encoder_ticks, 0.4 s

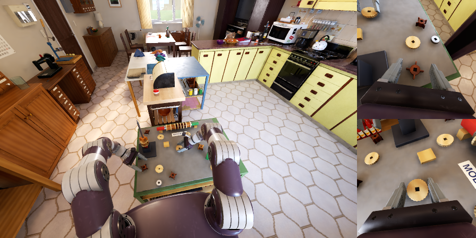R joints 11 68 33 53 -115 -52 -145, 532 -121 42, 12 71 -70, 98 -17 0, 57. L joints 15 60 42 48 -145 -69 -155, 430 161 69, -32 -64 -69, -90 44 0, 71. Torso joints 762. Base. Camera 24 -16 881, 69 -14 -71, -19 -98 0
2179,2817,2418,2651,743,1454,396,57,2217,2727,2525,2589,403,1260,279,71,762,0,0,2048

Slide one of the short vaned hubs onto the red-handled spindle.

2140,2677,2436,2743,736,1452,435,50,2217,2727,2525,2589,403,1261,279,71,762,0,0,2048
